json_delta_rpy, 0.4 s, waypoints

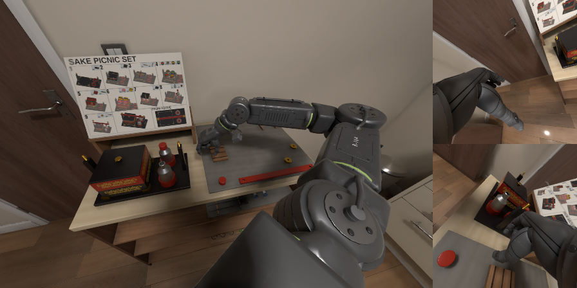R 413 -287 934, 1 1 -100, 67 74 1, 27, tips 12 12 104, 12 66 105, 5 37 62, -9 34 55, -18 33 50. L 428 341 1163, 0 0 -100, -100 0 0, 81, tips 13 10 103, 18 -89 104, 3 -90 105, -11 -90 102, -24 -88 86. Base. Head -42 43. Camera 113 -56 1329, 54 -50 -68, -67 -74 0

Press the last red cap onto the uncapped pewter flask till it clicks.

{"right": {"position": {"x": -79.4, "y": -2.5, "z": -50.5}, "rotation": {"roll": -0.1, "pitch": 0.8, "yaw": 12.1}, "thumb": {"thumb_x": 0.1, "thumb_y": -0.3, "thumb_z": 0.0}, "index": {"index_x": 0.0, "index_y": -0.2, "index_z": 0.0}, "middle": {"middle_x": 0.0, "middle_y": -0.5, "middle_z": -0.8}, "ring": {"ring_x": -0.1, "ring_y": 1.4, "ring_z": -1.0}, "little": {"little_x": 0.1, "little_y": -0.5, "little_z": 0.5}}, "left": {"position": {"x": 0.2, "y": 0.7, "z": -0.4}, "rotation": {"roll": 0.0, "pitch": -0.1, "yaw": 0.0}}, "head": {"pan": 0.1, "tilt": 0.0}}
